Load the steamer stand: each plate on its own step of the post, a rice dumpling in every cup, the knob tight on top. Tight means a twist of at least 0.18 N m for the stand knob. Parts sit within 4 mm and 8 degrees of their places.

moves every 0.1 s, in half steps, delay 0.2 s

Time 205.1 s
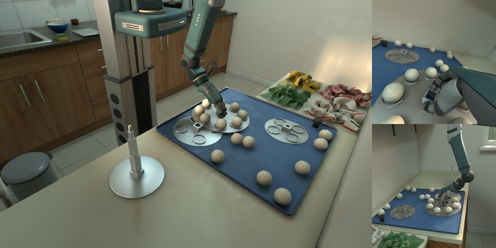C537 R536613433542590509528497404034t515521624i521569625m504569625e517482441

hold
Ri500501501
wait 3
R500502500502504496500
R499502501502506493500t500505500i501494500m500495500
R497502503502506493500
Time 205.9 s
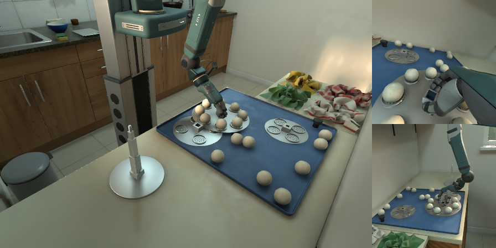C537 R536613433542590509528497404036t515521624i521572626m504572625e517483441

R497502503502506493500i500493499m500495500
Rt500499500i500493499m500495500
Ri500498500m500495500
Rt500501500m499500500
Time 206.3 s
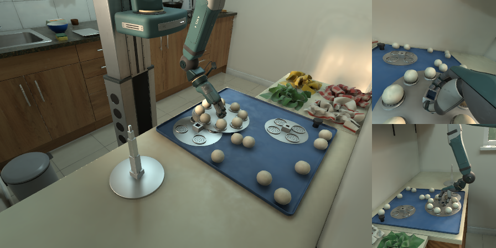C537 R536613434547588508523497403028t515524624i521567626m504568625e517485440

Rt501512498i499494498m500499499
R499502501t502521495i499487496m500495498
Rt502525492i499483494m500492497
hold
Rt502524492i499482494m500491497
hold
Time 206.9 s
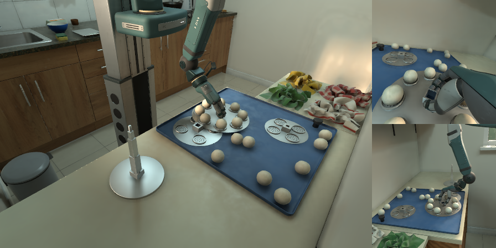C537 R536614434547588508523497403024t516526624i521565625m504566625e517485440

hold
R500496500
R501490501
R501480501
R501472501
R503476503
R501480501
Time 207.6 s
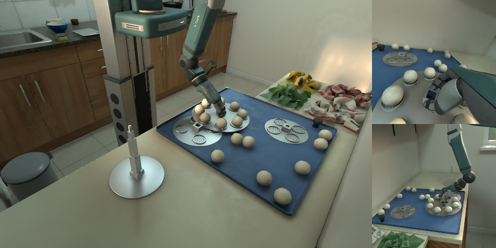C537 R536611434547588509523497403024t515526624i521565625m504566625e517481441

R500486500500500500500
hold
hold
hold
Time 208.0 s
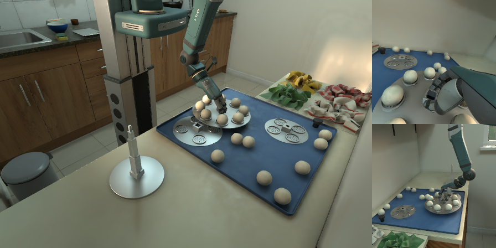C537 R536608434547588509523497403024t515526624i521565625m504566625e516479442

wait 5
R499496501
hold
hold
hold
hold
R500488500
R499474499
R493458493503504500500
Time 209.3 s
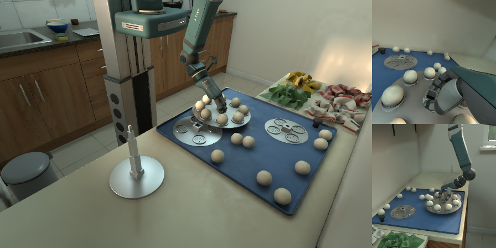C537 R536608434547588509523497403024t515526624i521565625m504566625e516478442

R487444482503508500500
R476438465501512499500
R467436449500518500500
R461434440500520500500
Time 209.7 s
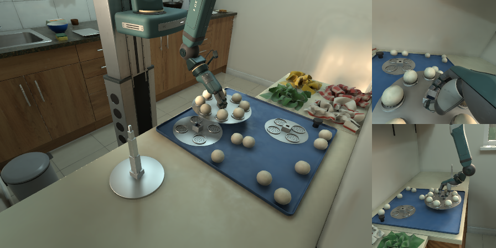C537 R534599431548588508519498402024t514526624i521565625m504566625e509466443

R457432439500520500500
R454432439501522499500
R451432439501522499500
R451434439500520500500
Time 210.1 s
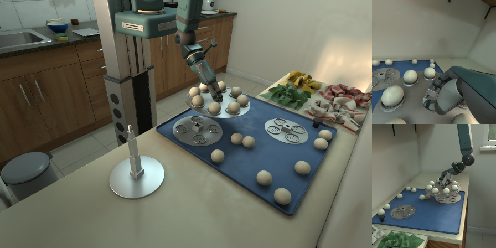C537 R526585418549587501504499400024t514526624i521565625m504566625e495451445

R450436437500520500500
R446440436500520500500
R442448434499522499500
R437458432499522499500
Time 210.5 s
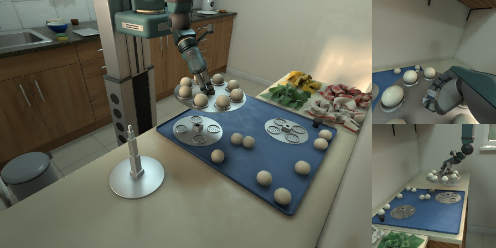C537 R515571404549587494488500401024t514526624i521565625m504566625e481439452

R433468428500522500500
R431480428500520500500
R428488431499520501500
R425494431499520501500
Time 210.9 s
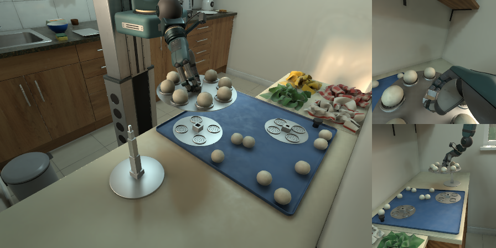C537 R502563389548587486472500404024t514526624i521565625m504566625e472436453

R423496432500520500500
R423496432500520500500
R422498433499518501500
R420498435499518501500
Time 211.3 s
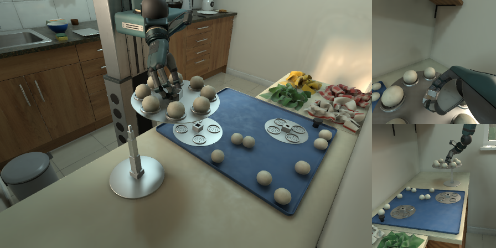C537 R487563374545587479458500409024t514526624i521565625m504566625e466439448

R422498439499516501500
R431502449499514501500
R444508460500512500500
R461510473
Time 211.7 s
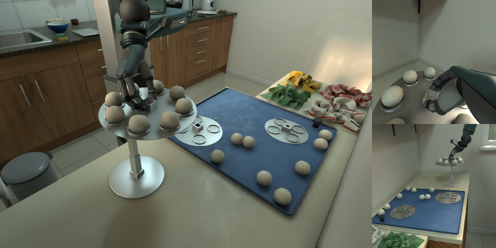C537 R471563360542587473447500415024t514526624i521565625m504566625e460443442

R476508486499504501500
R487504495
hold
hold
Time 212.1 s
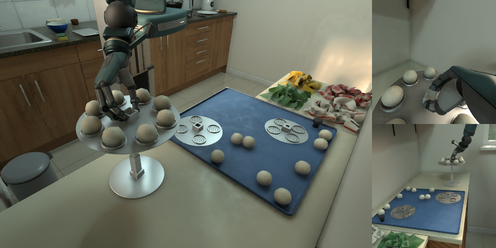C537 R464566354541587472443500418024t514526624i521565625m504566625e457446439

hold
hold
hold
hold
hold
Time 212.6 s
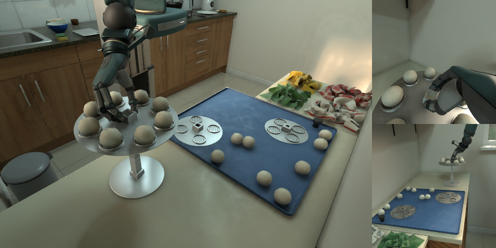C537 R463566354540587471443499418024t514526624i521565625m504566625e457446439

hold
R501502501
R500508503500502497500
R499516501
R499522501
R499528501
R500534503
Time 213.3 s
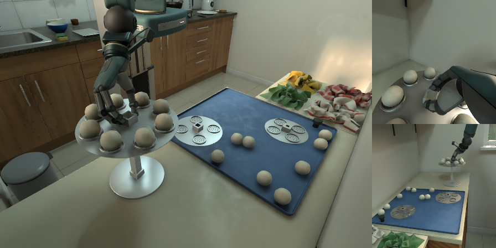C537 R463569354541586471442500419024t514526624i521565625m504566625e457448437

R501538501
R500544500
R499546501
R497546503
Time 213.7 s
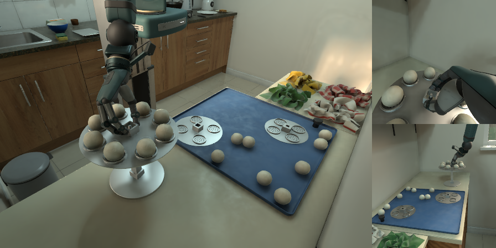C537 R464578354541586471442500418024t514526624i521565625m504566625e457455431

R499544501t505525492i500484494m500492497
R499540501
R500530503
R499516501
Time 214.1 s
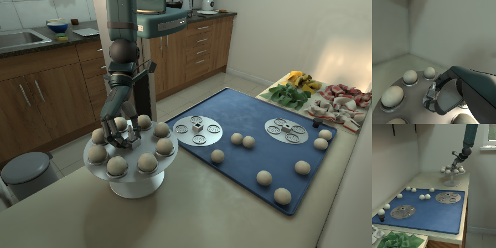C537 R463589354541586471442500418024t515526624i521565625m504566625e457463425

R499506501
hold
R500496503
hold
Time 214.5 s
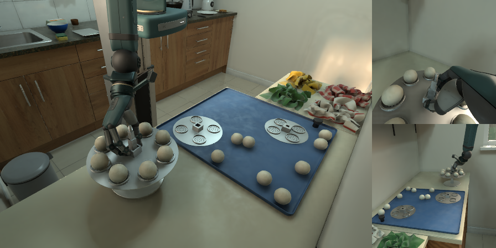C537 R463593354541586471442500419024t515526624i521565625m504566625e457466424

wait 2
R500498500501498501500
R500502500
R499504501501498501500
R499506501
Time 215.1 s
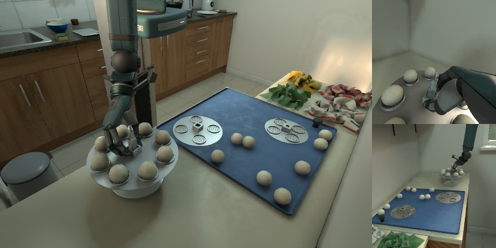C537 R463593354541587472443500418024t515526624i521565625m504566625e457466424

R499504501
R500502500
hold
hold
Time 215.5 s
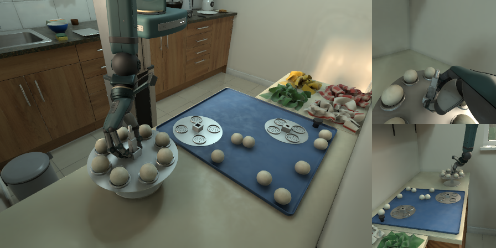C537 R463595354540587472443500418024t515526624i521565625m504566625e457468423

hold
R500504503
R500512503
R499524501
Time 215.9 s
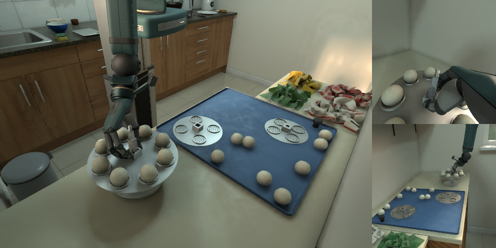C537 R463596354540587472443500418024t515526624i521565625m504566625e457468423

R500532500499498501500
R501538501
R500536503
R499526501
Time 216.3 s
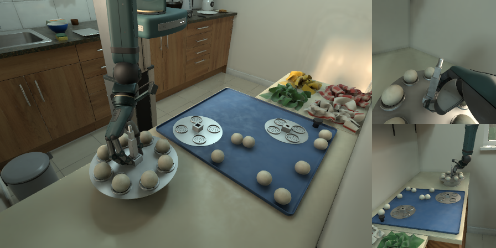C537 R463603354540587472444499417024t515526624i522565625m504566625e457475420

R499516501
R500510503
R500508500t502519494i499488496m500494498
R500504500t501506499i500496499m500498500
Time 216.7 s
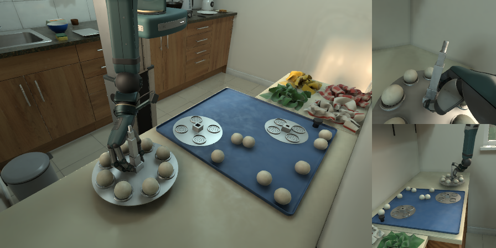C537 R463609354540587472444499417024t515526624i522565625m504566625e457480418

R499500501t500499500i500501500m500501500
Rt500497500i500503500m500503500
Rt500495500i500505500m500505500
Rt500494500i500508500m500508500
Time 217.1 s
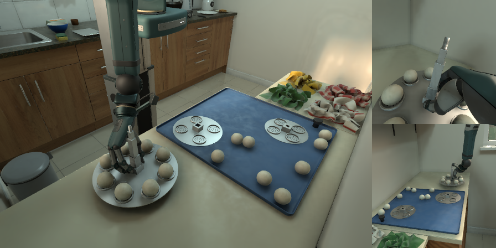C537 R463609354540587472444499417028t515524624i521567626m504567625e457480418

Rt500496500m500505500
Ri500504500
Rt500501500i500501500
R499498501t500496500i500504500m500505500
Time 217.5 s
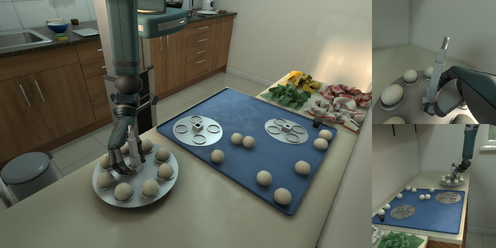C537 R463609354540587472444499417040t515519624i521574626m504574625e457480418

R494486505m501506500
R485468511500502500500
R474442519500506500500m500502500
R465420527500508500500
R459408530500508500500m500499500
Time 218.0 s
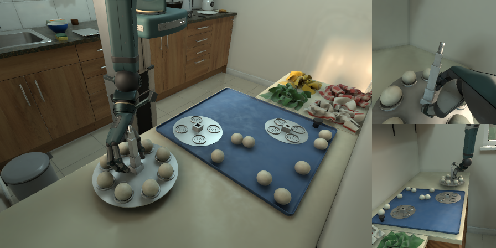C537 R461604356539587471442499418048t515516624i522578626m505579625e455473420

R458404531500510500500
R458404531501510499500
R459406530503508500500
R472418526503504503500
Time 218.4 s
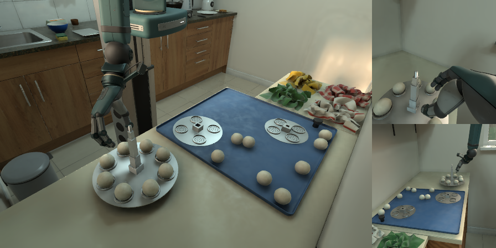C537 R452584363537587468437499423048t515515624i522578626m504579625e451454432

R492436521503498503500
R526462511505488506500
R559484502510476510500
R575494499509470513500
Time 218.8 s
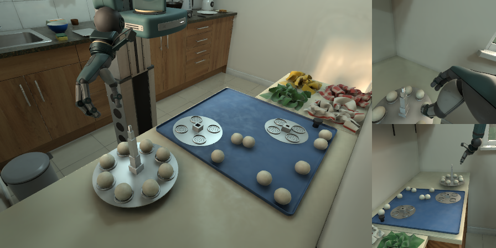C537 R448568368535588469436499423048t515515624i522578626m504578625e451442443

R581496499508468512500
R582498500507468513500
R582500500507468513500
R581500499507468513500
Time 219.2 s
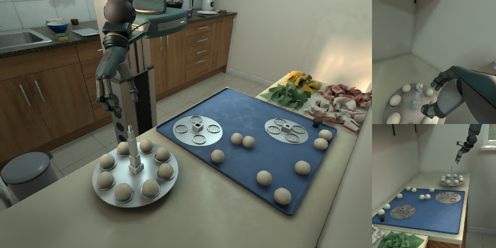C537 R464567368532593483455499411048t515515624i522578626m504578625e458441445

R581498499505466514500
R581498502504466513500
R581500502502468511500
R578500502501468513500
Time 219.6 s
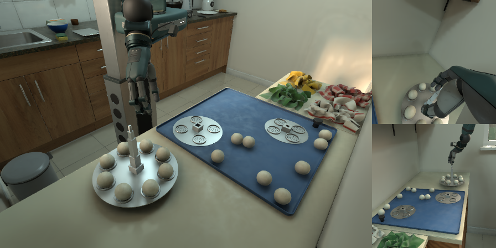C537 R480567369525597494479500402048t515515624i522578626m504578625e466441445

R578498502501466513500
R578498502501466513500
R578500502498468513500
R576500503498468513500
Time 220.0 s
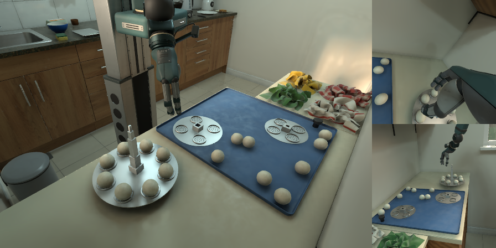C537 R496567369515599500504500400048t515515624i522578626m504578625e473442445

R575502504498468513500
R575508504497468511500
R569518504495472510500
R554550505497480506500
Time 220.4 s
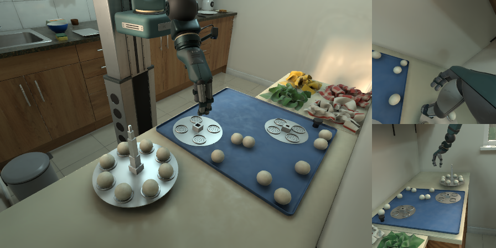C537 R512567370505600501529500404048t515515624i522578626m504578625e480445444

R535582506500488503500
R524602505500494500500
R518606505499496499500
R517606506
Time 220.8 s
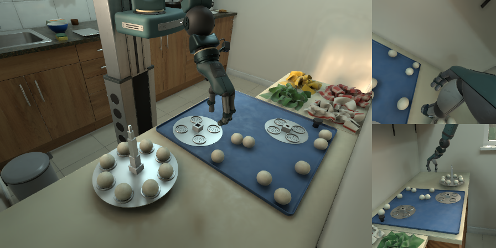C537 R521581370500600501541501409048t515515624i522578626m504578625e487456437

R514598506499498499500
R511576503
R508548503500498500500
R503522503
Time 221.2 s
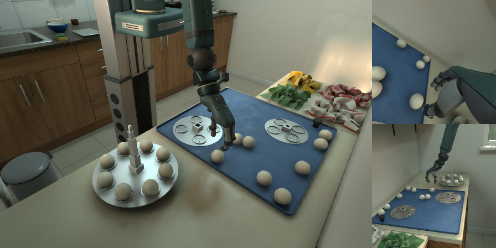C537 R525603371500600500543500410048t515515624i522578626m504578625e493472429

hold
hold
R500512500
R500526500t500505500i500495500m500495500
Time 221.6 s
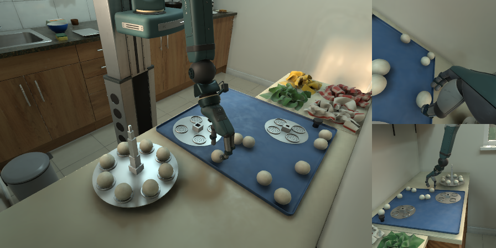C537 R525607372500600500544500410048t515515624i522578626m504578625e494474428

R501532499
R501530499t500505500i500495500m500495500
R499518501t500504500i500494500m500495500
R500506500t500499500i500495500m500495500
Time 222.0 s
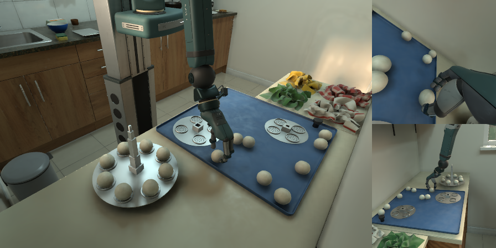C537 R526613371500600500544501410040t515519624i522574626m504574625e494480426

Ri500497500m500495500
Ri499500500m500495500
Rm500495500
R499500501t501504499i500497499m500500499
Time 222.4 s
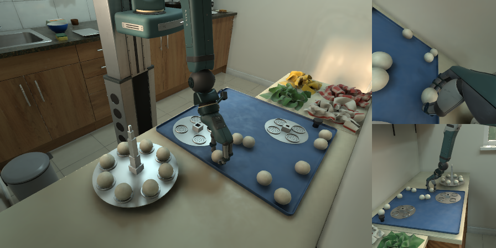C537 R526614371500600500544500410037t515518624i522570626m504569625e495480426

Rt501506499i500496499
Ri500495499m500500499
R500490500t500505500
R501474501
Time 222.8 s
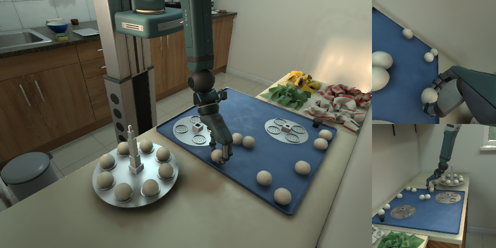C537 R525614372500600500544500410035t515519624i521570625m504569625e495480426

R501468518500498500500i500497500
R502472547500496500500
R504480575500492500500
R503486595500490500500
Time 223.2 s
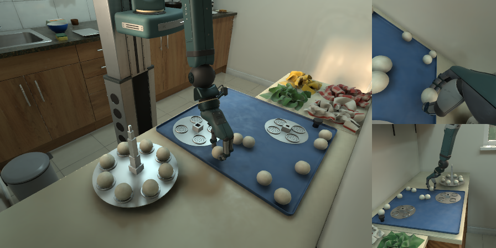C537 R525609375500600500545500411034t515520624i521569625m504568625e495474429

R504488608500488500500
R504488611500486500500
R506492601501486501500
R505500582501488501500
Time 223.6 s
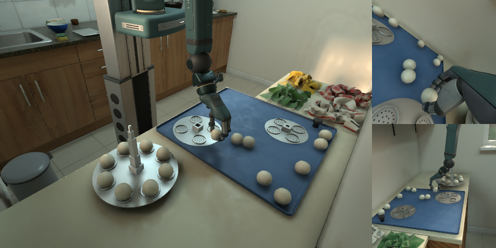C537 R526606396500600499552499415033t515520624i521569626m504568625e499467435

R505512555501492499500t500504499i500496499m500498500
R503526527
R503528509
hold
